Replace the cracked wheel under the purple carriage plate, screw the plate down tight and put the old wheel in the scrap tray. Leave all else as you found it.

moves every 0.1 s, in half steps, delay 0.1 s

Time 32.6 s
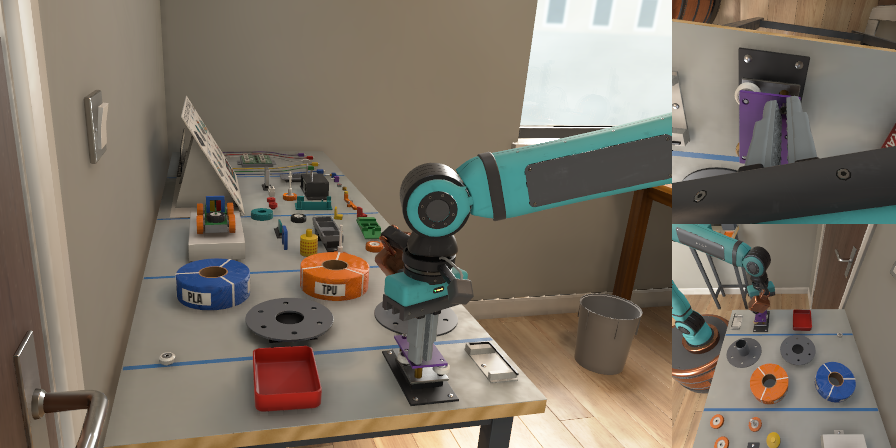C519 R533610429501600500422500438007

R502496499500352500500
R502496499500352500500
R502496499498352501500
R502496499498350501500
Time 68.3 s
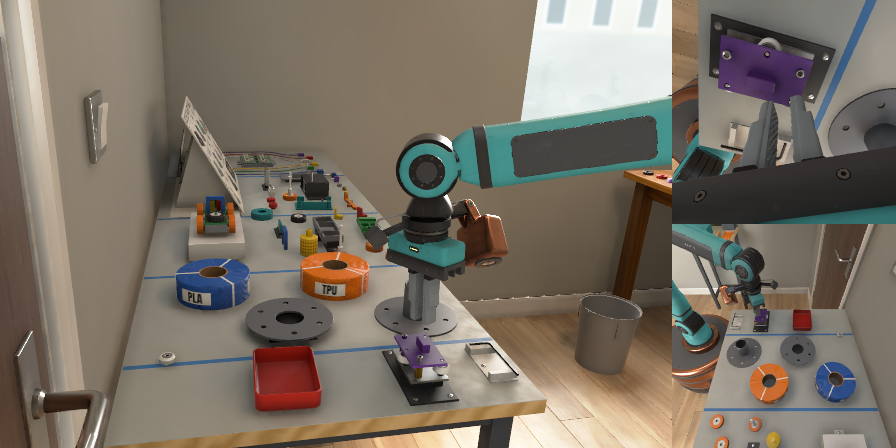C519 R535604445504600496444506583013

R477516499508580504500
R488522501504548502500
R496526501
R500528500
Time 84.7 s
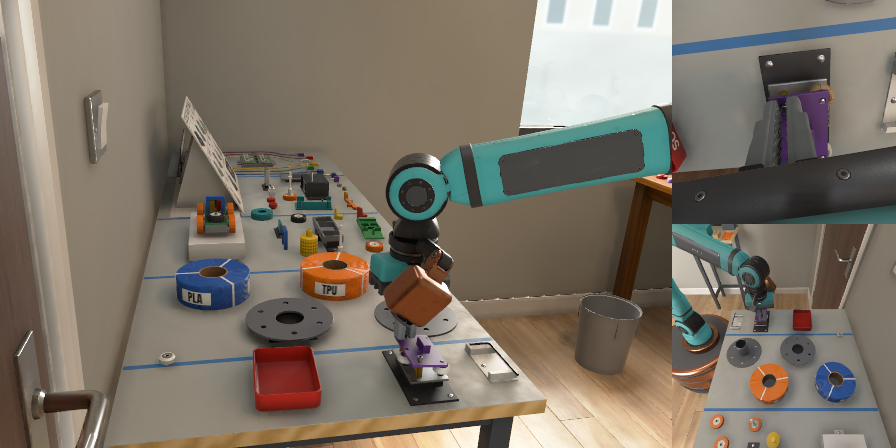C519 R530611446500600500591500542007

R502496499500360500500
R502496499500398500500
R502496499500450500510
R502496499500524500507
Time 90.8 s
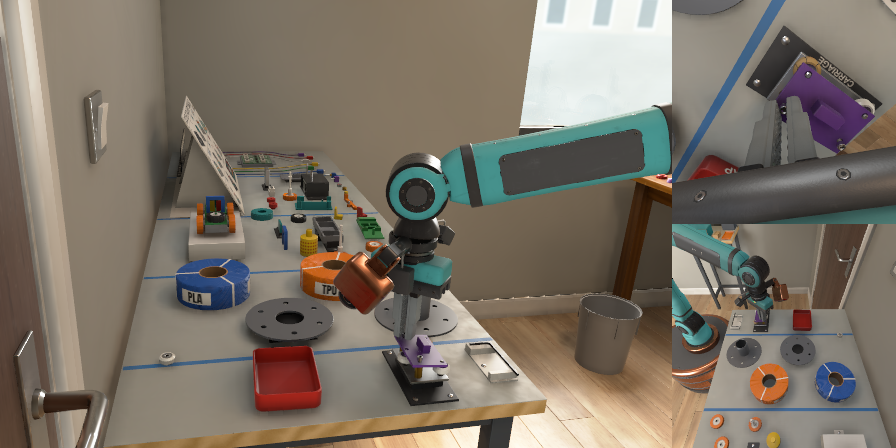C519 R530611446500600500592500461007

R502496499500352500500
R502496499500352500500
R502496499500352500500
R502496499500350500500
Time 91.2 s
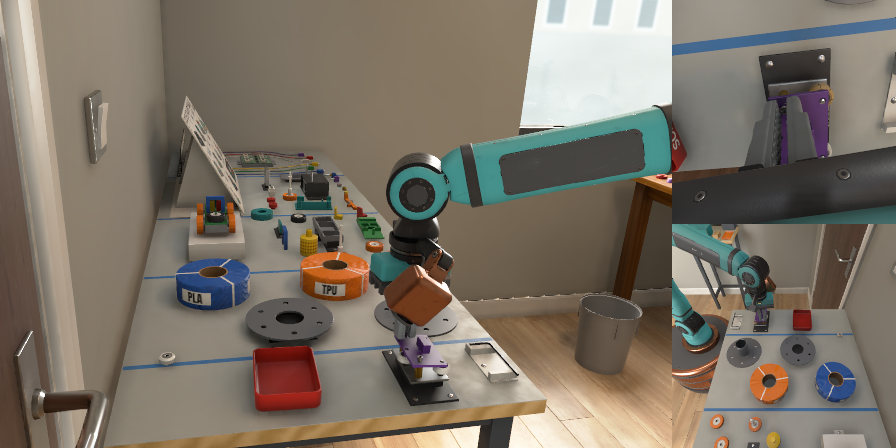C519 R530611446500600500591500542007

R502496499500376500500
R502496499500420500500
R502496499500488500510
R502496499500556500507
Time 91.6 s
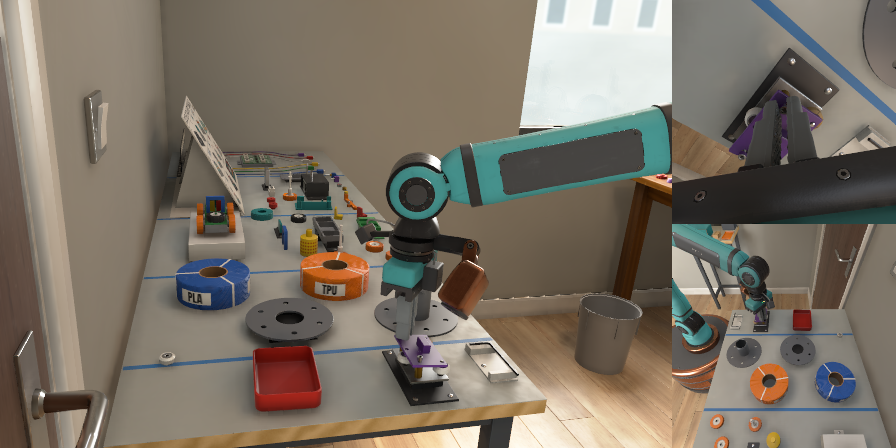C519 R530611446500600500541501591007

R502498499500608500500
R502498499500636500500
R503498500500646500500
R503498500500648500500
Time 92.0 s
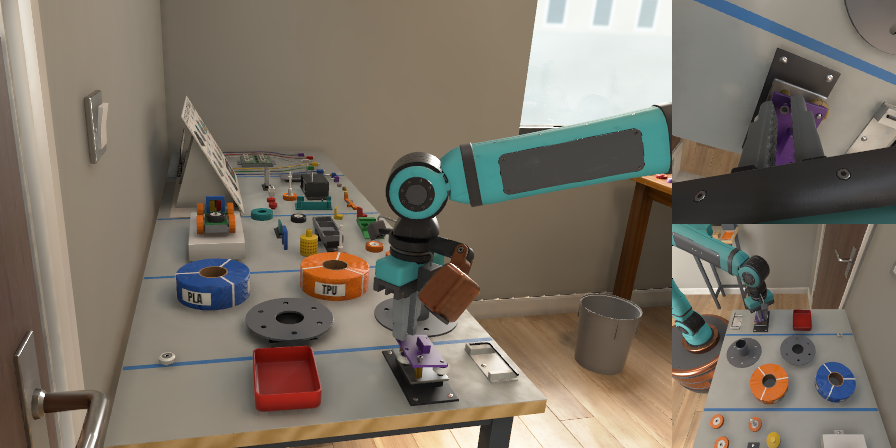C519 R530610446500600500576500565014

R503498500500650500500
R502498499500650500500
R502498499500650500500
R502498499500648500500
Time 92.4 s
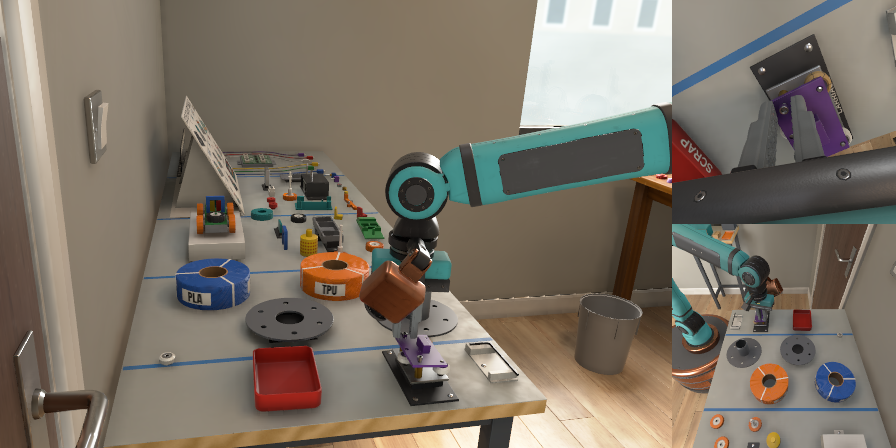C519 R530610446500600500600500498014

R502498499500648500500
R502498499500648500500
R502498499500650500500
R502498499500650500500
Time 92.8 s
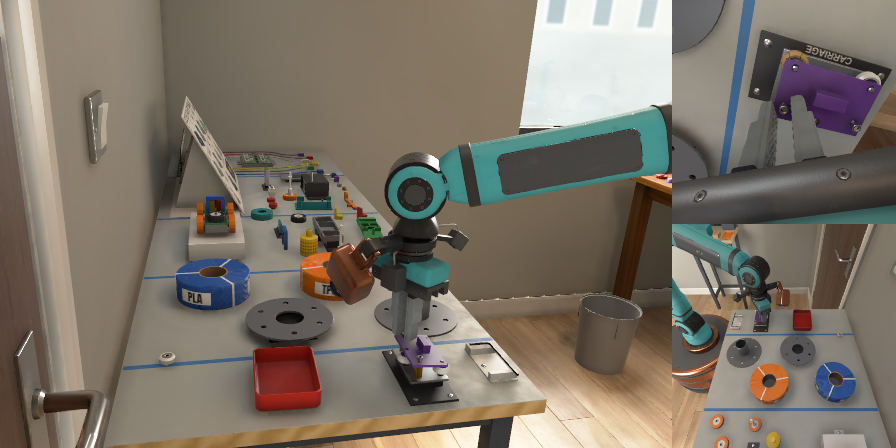C519 R530611446500600500566499425014

R502498499501650502500
R503496500501648502500
R504496499502648499500
R503496498500648500500
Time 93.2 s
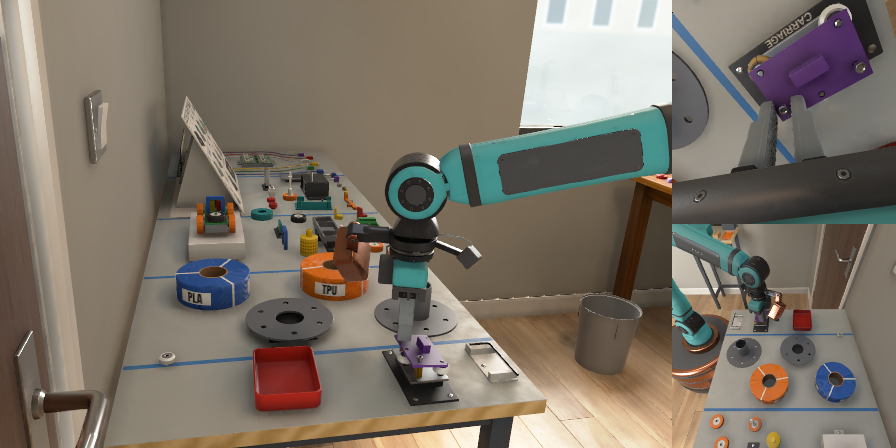C519 R530611446500600499477499403014

R502498499500650500500
R502498499500650500500
R502498499500650500500
R502498499499648498500
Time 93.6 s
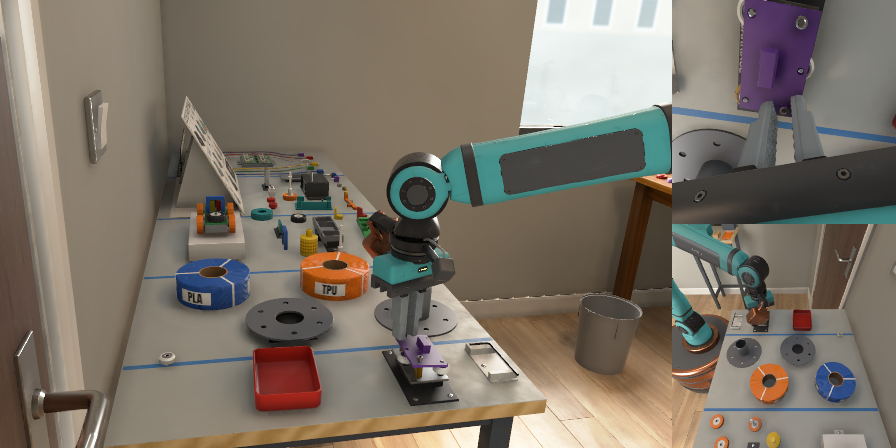C519 R530610446499600500412499452014

R502498499499648498500
R502498499499648498500
R502498499500648497500
R502498499502650499500
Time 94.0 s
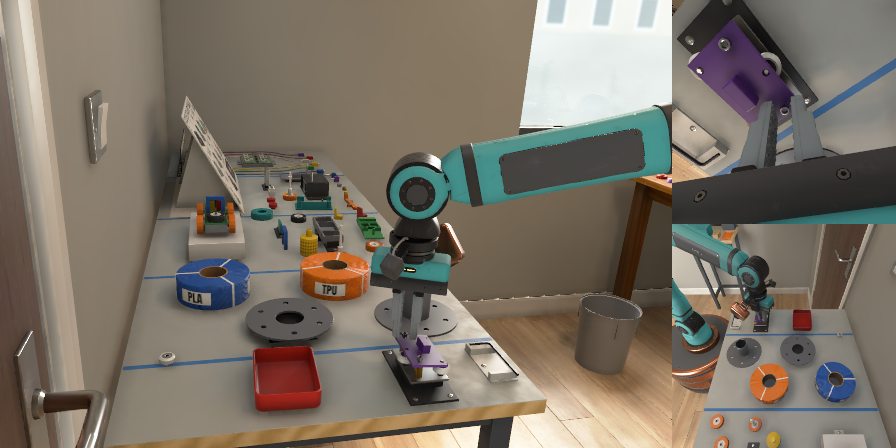C519 R530611446500600499405500533014

R503498500500650500500
R503498500500650500500
R503496500500624500500
R502498499499578498500
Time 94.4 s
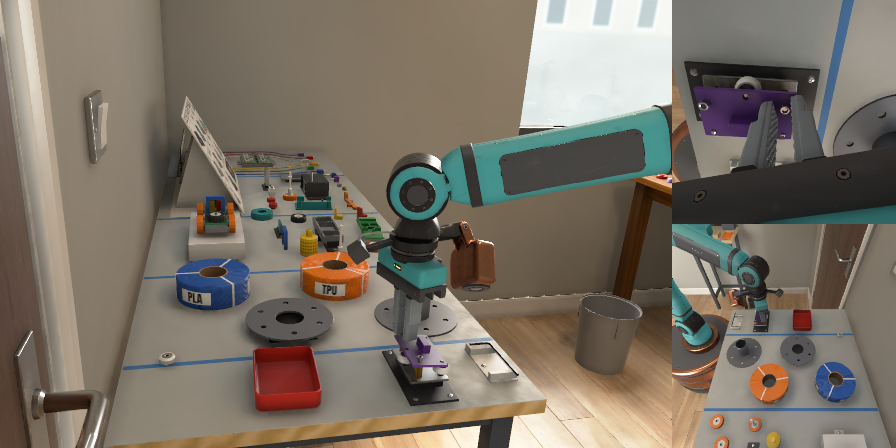C519 R530611446500600500461500592014

hold
R502498499500512500500
hold
hold
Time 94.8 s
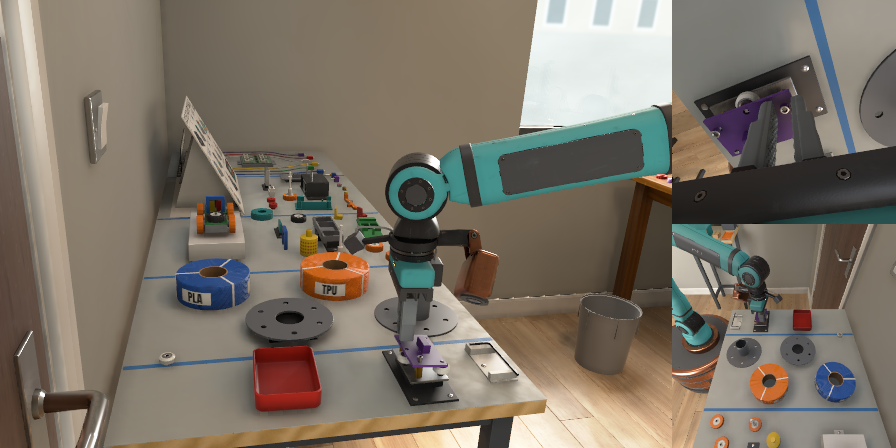C519 R530611446500600500495500600014

hold
R502498499500454500486
R502498499500406500500
R502498499500370500500
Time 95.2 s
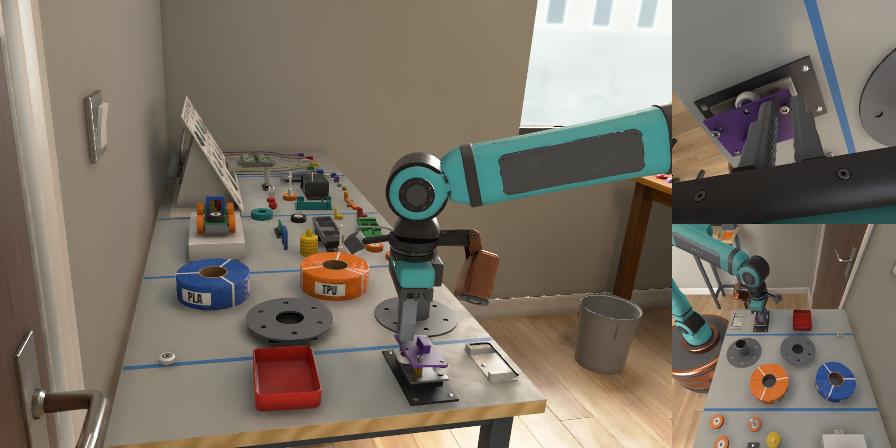C519 R530611446500600500491500600012

R502496499500356500500
R502496499500352500500
R502496499498350501500
R502496499498350501500
